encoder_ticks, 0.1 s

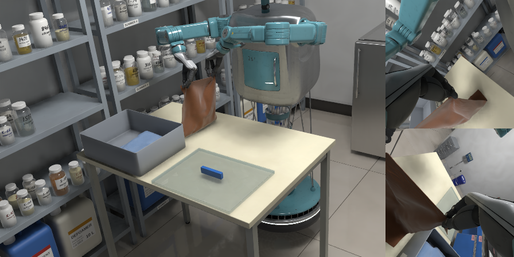R joints 95 48 -75 107 93 -66 -36, 508 -146 262, 34 -10 -94, 4 99 -9, 0, tips 16 42 125, 23 51 126, 4 44 124. L joints 112 3 -95 115 76 -49 27, 310 -145 238, 17 0 -98, 2 100 0, 0, tips 8 -53 121, 20 -38 121, 6 -58 131. Torso joints 302. Base. Camera 1858 1116 953, -66 -61 -44, -63 76 -12
3126,2599,1193,3268,3107,1294,1635,0,16,42,125,23,51,126,4,44,124,3327,2083,964,3354,2913,1489,2361,0,8,-53,121,20,-38,121,6,-58,131,302,0,0,2048

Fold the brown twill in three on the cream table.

3114,2561,1172,3274,3052,1308,1683,0,19,76,109,18,28,115,5,37,120,3307,2120,941,3398,2873,1497,2375,0,18,-73,111,19,-29,115,5,-37,119,302,0,0,2048
